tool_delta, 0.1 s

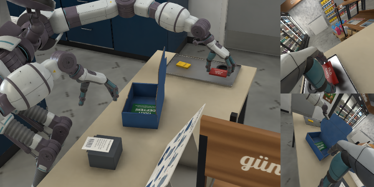R -224 901 1270, 0 100 0, 95 0 31, 119, tips 21 -14 152, 30 130 153, 6 130 155. L 378 1034 1679, 0 100 -1, -92 1 40, 90, tips 22 -3 153, 30 -113 155, 6 -115 154. Base. Camera 1084, -3 57 82, 100 4 0

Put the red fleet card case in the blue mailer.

R500499499t500500501i500500501m500500500 L504516464501497503485t501486501i500511500m500502500 B500500500
